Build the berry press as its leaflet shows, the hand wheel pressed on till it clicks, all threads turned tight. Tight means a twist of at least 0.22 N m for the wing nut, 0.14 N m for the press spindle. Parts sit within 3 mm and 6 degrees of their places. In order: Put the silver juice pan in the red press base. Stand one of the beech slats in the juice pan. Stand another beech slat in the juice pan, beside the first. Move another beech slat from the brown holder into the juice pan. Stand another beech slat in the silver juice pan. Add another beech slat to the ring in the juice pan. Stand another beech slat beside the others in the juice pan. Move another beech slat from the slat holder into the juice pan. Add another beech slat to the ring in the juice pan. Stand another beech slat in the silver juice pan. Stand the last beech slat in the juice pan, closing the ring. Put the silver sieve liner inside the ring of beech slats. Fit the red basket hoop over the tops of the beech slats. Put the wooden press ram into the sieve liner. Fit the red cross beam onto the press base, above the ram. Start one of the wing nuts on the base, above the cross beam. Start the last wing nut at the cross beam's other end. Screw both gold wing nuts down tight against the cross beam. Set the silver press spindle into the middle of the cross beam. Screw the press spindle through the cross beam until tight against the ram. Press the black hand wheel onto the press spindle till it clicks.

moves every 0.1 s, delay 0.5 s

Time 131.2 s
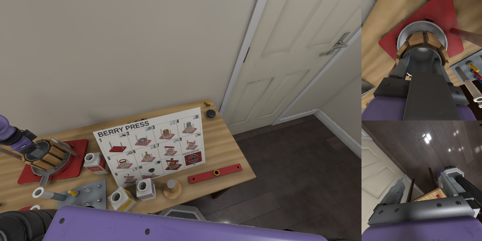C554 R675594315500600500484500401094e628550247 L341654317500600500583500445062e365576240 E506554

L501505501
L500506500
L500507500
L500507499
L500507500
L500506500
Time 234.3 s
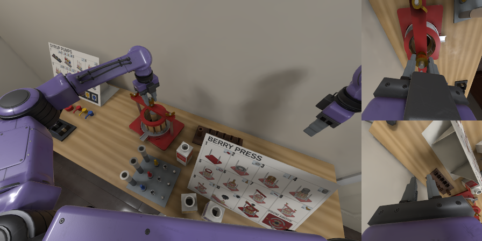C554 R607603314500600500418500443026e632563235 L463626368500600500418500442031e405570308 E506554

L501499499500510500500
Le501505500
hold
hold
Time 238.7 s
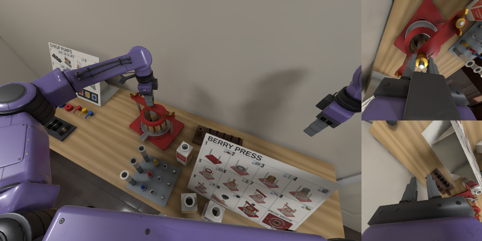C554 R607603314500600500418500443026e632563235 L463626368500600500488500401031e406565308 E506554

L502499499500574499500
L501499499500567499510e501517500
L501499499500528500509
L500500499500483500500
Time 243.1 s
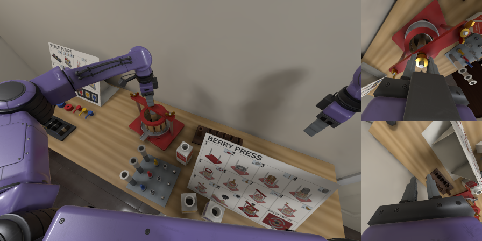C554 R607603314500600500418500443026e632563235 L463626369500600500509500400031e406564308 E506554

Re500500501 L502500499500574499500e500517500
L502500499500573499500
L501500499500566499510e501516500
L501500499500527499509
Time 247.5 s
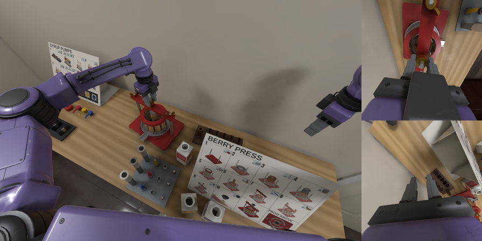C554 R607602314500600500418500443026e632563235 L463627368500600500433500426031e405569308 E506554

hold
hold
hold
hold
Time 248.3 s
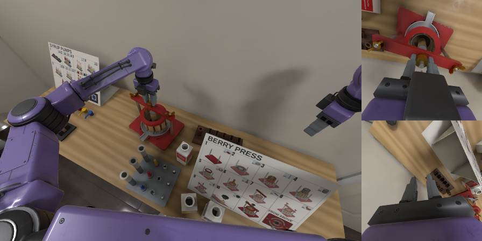C554 R607603314500600500418500443026e632563235 L463627368500600500410500544031e405577308 E506554

L500500500500429500500e499487500
L500500500500427500500
L499500501500427500500e500488500
L499499501500427500500
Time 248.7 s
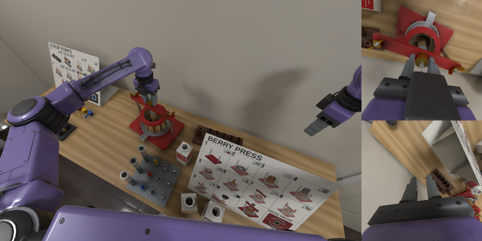C554 R607603314500600500418500443026e632563235 L463627368500600500406500534041e405577308 E506554

L500500500500427500500e501487500
L500500500500427501500
L500500500500427501500e502488500
L500499500500427500500
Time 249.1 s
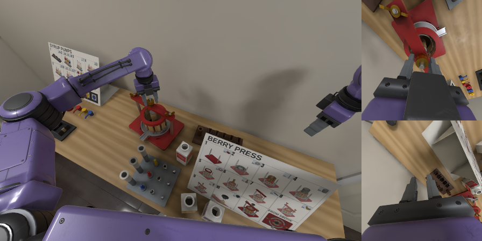C554 R607603314500600500418500443026e632563235 L463627368500600500410500456040e405572308 E506554

L500500499500427500500
L500500500500427500500e502486499
L500500500500427500500
L499499500500427500500
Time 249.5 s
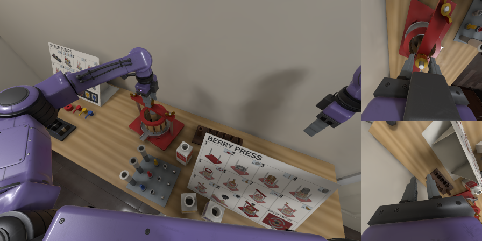C554 R607603314500600500418500443026e632563235 L463627368500600500473500404040e405567308 E506554

L499500500500427500500e504484499
L500499500500427500500
L500500500500427500500e506487500
L500499500500427500500
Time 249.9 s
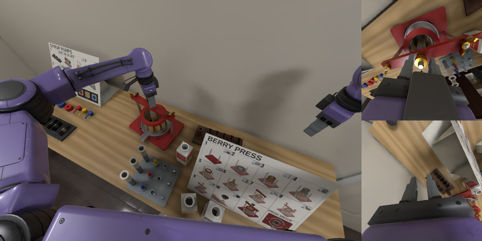C554 R607603314500600500418500443026e632563235 L463627368500600500553500415040e406563308 E506554

L499500500500434500488
L500500500500473500500e503494500
L501500500500518500500
L501500500500554500500e494514501
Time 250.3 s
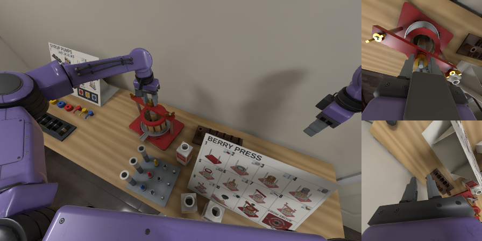C554 R607603314500600500418500443026e632563235 L463627368500600500598500483040e407558308 E506554

L501500500500569500496
L501500500500574500500e493519501
L501500500500574500500
L501500500499574500500e495519501
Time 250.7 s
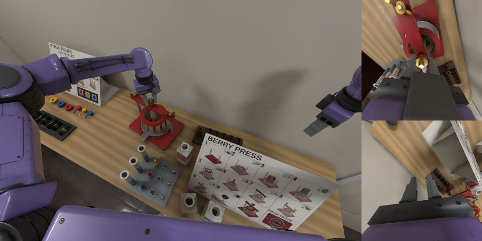C554 R607603314500600500418500443026e632563235 L463627368500600500591500541031e409552307 E506554

L501500500499574500500
L501500500499574499500e496519501
L501500500500574499500
L501500500500574499500e496517500
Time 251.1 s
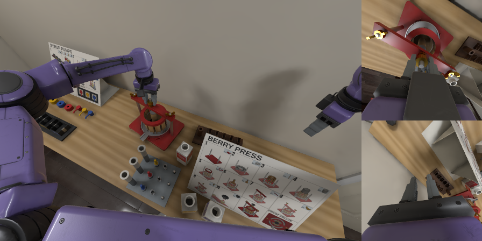C554 R607603314500600500418500443026e632563235 L463627368500600500595500468031e408557308 E506554

L501500499500574499500
L502500499500574499500e497518500
L502500499499574499500
L502500499499574499500
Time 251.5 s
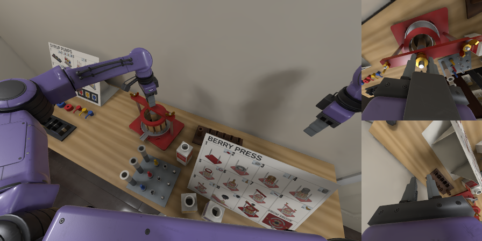C554 R607603314500600500418500443026e632563235 L463628368499600500540500408031e406563308 E506554

L502500499499574499500e500514500
L502499499500574500500
L501499499500574500500e501519500
L501499499500574499500
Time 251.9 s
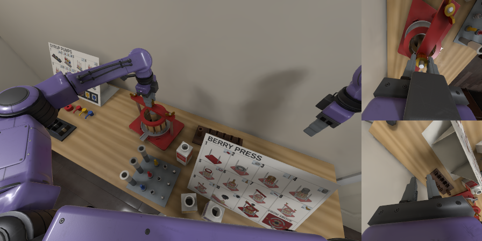C554 R607603314500600500418500443026e632563235 L463628368500600500458500409031e405568308 E506554

L501499499500566499510
L501499499500527499509
L501499499500482500500e501497501
L500500500500446500500
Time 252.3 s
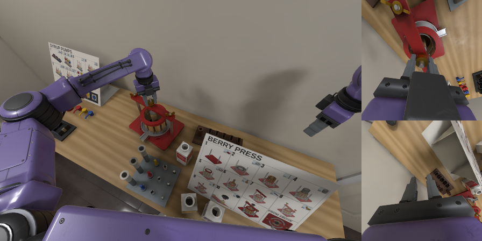C554 R607603314500600500418500443026e632563235 L463628368500600500405500470031e405572308 E506554

L500501500500432500500e500490501
L499500500500428500500
L500500500500427500500e500487500
L500499500500427500500
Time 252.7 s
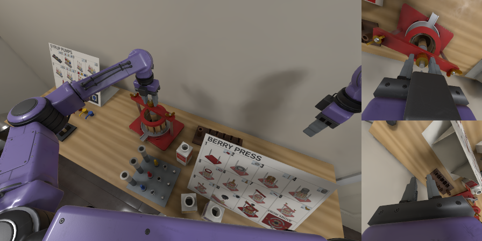C554 R607604314500600500418500443026e632563235 L463628368500600500404500529040e405577308 E506554

L500500500500427501500e501488500
L499500500500427501500
L500500500500427500500
L500500500500427500500e503484500
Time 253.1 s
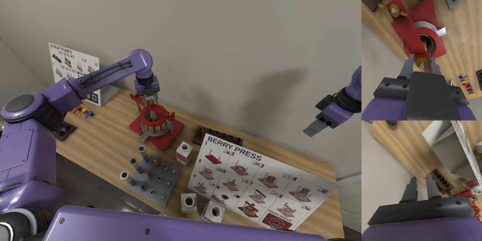C554 R607603314500600500418500443026e632563235 L463628368500600500410500456040e405573308 E506554

L500499500500427500500
L500499500500427500500e503488500
L499499500500427500500
L499500500500427500500
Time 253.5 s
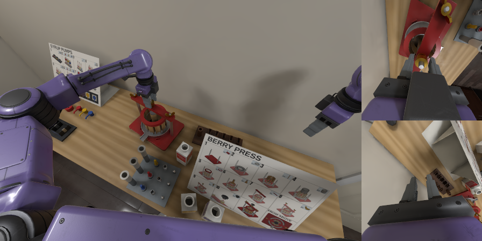C554 R607604314500600500418500443026e632563235 L463629368500600500473500404040e405569308 E506554

L499500499500427500500e504484499
L500499500500427500500
L501499500500427500500e505487499
L500500500500427500500
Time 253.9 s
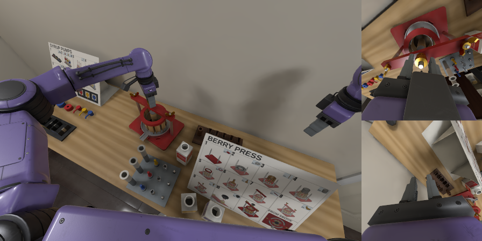C554 R607603314500600500418500443026e632563235 L463628368500600500553500415040e406563308 E506554

L499500500500431500500
L499500500500450500500
hold
L500500500500490500500
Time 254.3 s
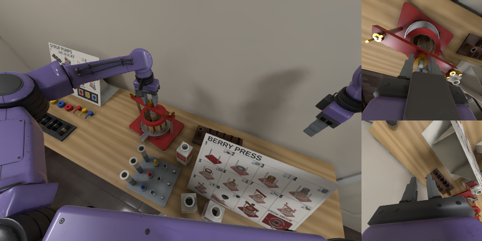C554 R607603314500600500418500443026e632563235 L463628368500600500598500483040e407558308 E506554

hold
hold
hold
L500500500500524500488e496509501
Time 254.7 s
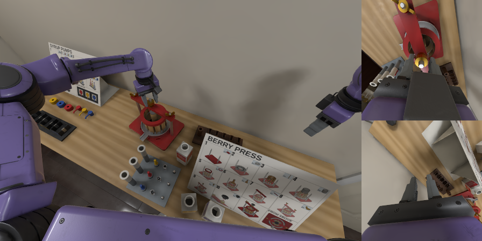C554 R607603314500600500418500443026e632563235 L463628368500600500586500551040e409552307 E506554

L500500499500547500500
L501500500500566499500e492519502
L501500500500572499500
L501500500499573499496e494520502
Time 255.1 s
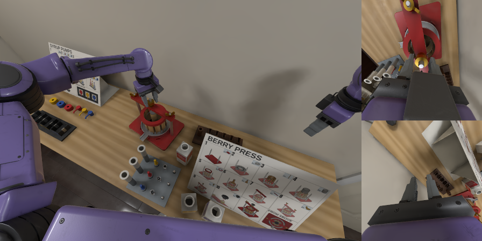C554 R607603314500600500418500443026e632563235 L463628368500600500583500556040e410551307 E506554

L501500500500573500500
L501500500500573499500
L501500500500573499500e496516501
L501500500500573499500
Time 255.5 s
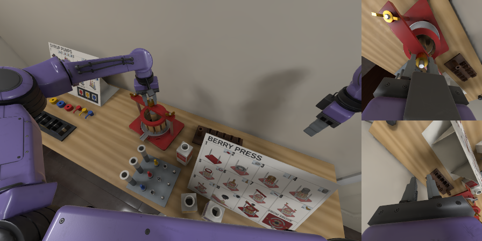C554 R607603314500600500418500443026e632563235 L463628368500600500600500508031e409555308 E506554

L502500500500573499500e497518501
L502500500500573499500
L502500499500573499500e498517501
L502500499499573499500
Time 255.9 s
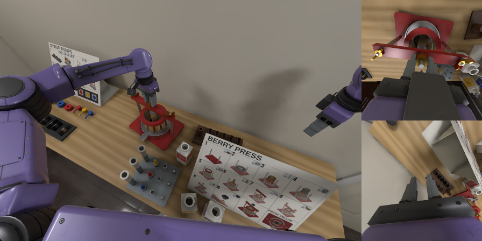C554 R607603314500600500418500443026e632563235 L463628368500600500573500432031e407560308 E506554

Re500499500 L502500499499573499500e499517500
L502500499499573500500
Re500500500 L502500499500573499500e500517500
L502500499500573499500
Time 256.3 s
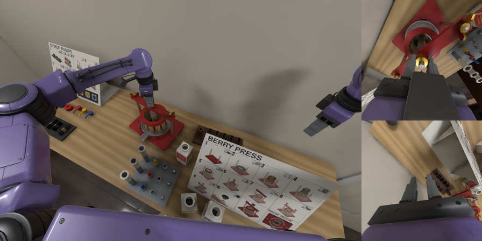C554 R607603314500600500418500443026e632563235 L463628368500600500498500400031e406565308 E506554

L502500499500574499500e499516499
L502500499500574499500
L501499499500566499510e501514500
L501499499500527500509
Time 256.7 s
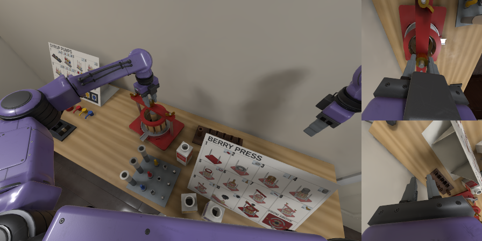C554 R607603314500600500418500443026e632563235 L463628368500600500425500434031e405571308 E506554

L501499499500482500500
L500501499500446500500e499491500
L500500500500431500500
L500500500500427500500e499489500
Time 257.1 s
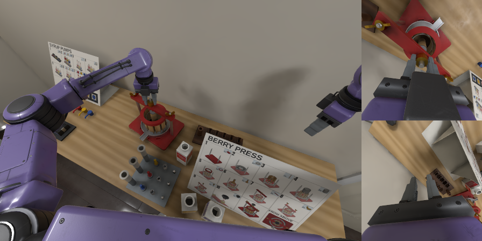C554 R607602314500600500418500443026e632563235 L463627368500600500401500512031e405574308 E506554

L500500500500427500500
L500500500500427500500e499488499
L500499500500427500500
L500499500500427500500e501487500
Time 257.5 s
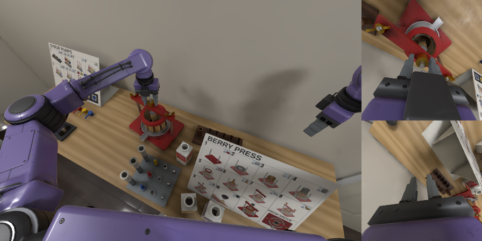C554 R607603314500600500418500443026e632563235 L463628368500600500400500496040e405575308 E506554

L500500500500427500500
L500500500500427500500e502487500
L500500500500427501500
L500500500499427500500e504485500
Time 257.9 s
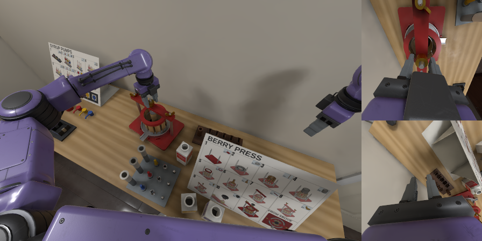C554 R607603314500600500418500443026e632563235 L463629368500600500436500423040e405571308 E506554

L500499500500427500500
L499499500500427500500e503485499
L499499500500427500500
L499500499500427500500e504485499
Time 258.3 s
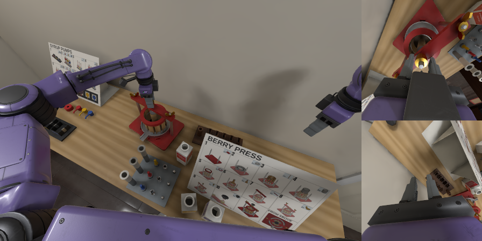C554 R607603314500600500418500443026e632563235 L463628368500600500514500401040e405566308 E506554

L500500500500427500500
L500500500500427500500e506487500
L500500500500434500488
L500500500500473500500
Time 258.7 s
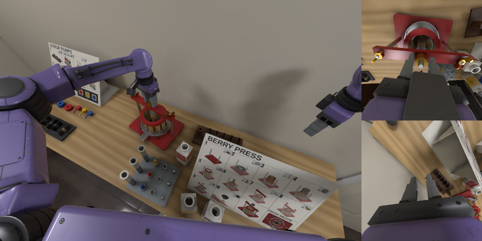C554 R607603314500600500418500443026e632563235 L463628368500600500583500444040e406561308 E506554

L500500500500518500500e498504500
L500500500500554500500
L499500500500569500500e493517501
L501500500500573500500
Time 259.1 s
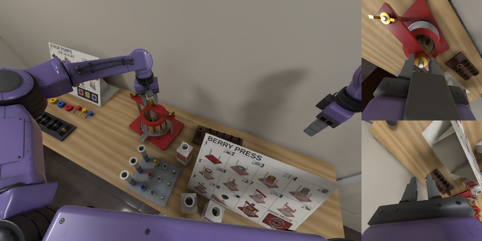C554 R607603314500600500418500443026e632563235 L463628368500600500597500524040e408555308 E506554

L501500500500573500500e494519501
L501500500500573500496
L501500500499573499500e496518501
L501500500499573499500
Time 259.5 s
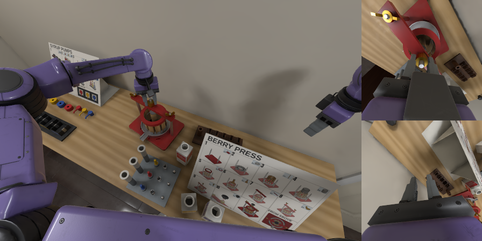C554 R607603314500600500418500443026e632563235 L463628368500600500600500509031e408555308 E506554

L501500500499573499500e498516501
L501500500500573499500
L502500499500574499500e497517500
L502500499500573499500
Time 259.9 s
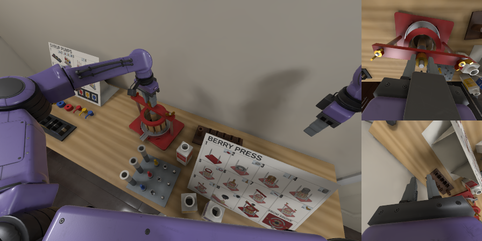C554 R607603314500600500418500443026e632563235 L463628368500600500573500432031e407561308 E506554

L502500499500573499500e499517501
L502500499500573499500
L502500499500573499500e500516500
L502500499500574499500
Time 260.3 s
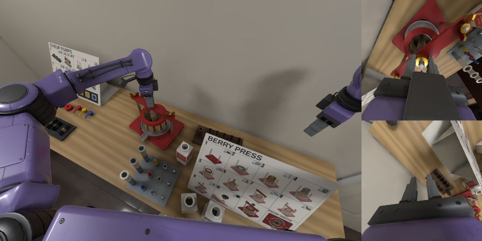C554 R607603314500600500418500443026e632563235 L463628368500600500498500400031e406565308 E506554

L502500499500574499500e502516501
L502500499500574499500
L501500499500569499500e501515500
L501500499500550500500
